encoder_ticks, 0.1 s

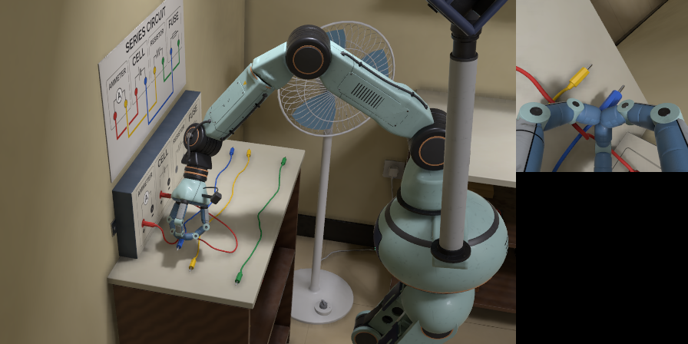R joints -9 44 91 -123 -45 119, 547 243 59, 5 62 -78, 89 33 32, 1, tips 0 -9 132, 5 3 130, -8 6 133. Torso joints 296. Base. Camera 86 1525 1122, 18 -82 -54, -97 -22 2
1947,2551,3078,646,1535,3397,1,0,-9,132,5,3,130,-8,6,133,296,0,0,2048

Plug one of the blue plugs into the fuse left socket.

1970,2475,3209,780,1613,3308,0,0,-1,126,-4,-2,123,5,-3,122,296,0,0,2048
